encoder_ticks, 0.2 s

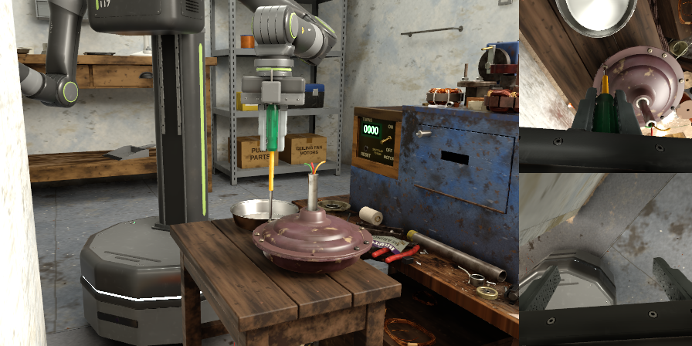R joints 8 2 107 3 -115 3, 424 -235 624, 0 0 -100, 0 -100 0, 110. L joints 5 51 89 52 -92 14, 421 521 652, 2 -1 -100, -24 97 -1, 20. Torso joints 572. Camera 1217 816 778, -91 -36 -21, -37 93 0
2140,2076,3269,2080,740,2080,110,2099,2631,3062,2635,996,2212,20,572

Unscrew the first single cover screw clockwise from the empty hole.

2141,2076,3270,2080,738,2081,110,2111,2619,3053,2617,979,2503,0,571
